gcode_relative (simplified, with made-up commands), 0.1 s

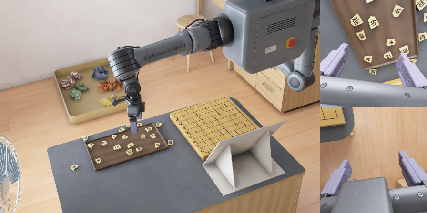R 377 -168 194, 25 21 -95, 97 -3 25, 94. L 239 493 139, 0 0 -100, 83 -56 0, 94. Base. Camera -1150 994 1305, 74 -33 -59, -45 -89 -7

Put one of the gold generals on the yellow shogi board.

T2 G91 G1 X2.2 Y4.1 Z-11.3 A0.0 B0.0 C3.5 S94.0
